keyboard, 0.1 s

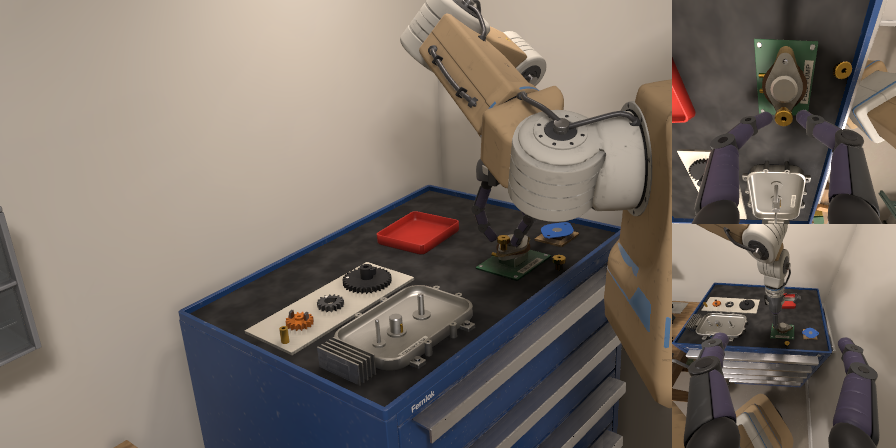R 437 310 1078, -64 50 59, 68 0 74, 126, tips 0 -74 146, 0 74 147. L 229 569 1228, 0 100 0, 77 0 -64, 27, tips 0 23 146, 0 -21 147. Base. Camera 634, -4 39 92, 100 10 0

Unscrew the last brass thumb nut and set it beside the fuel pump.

L> x6 thumb 0 -5 0 index 0 5 0
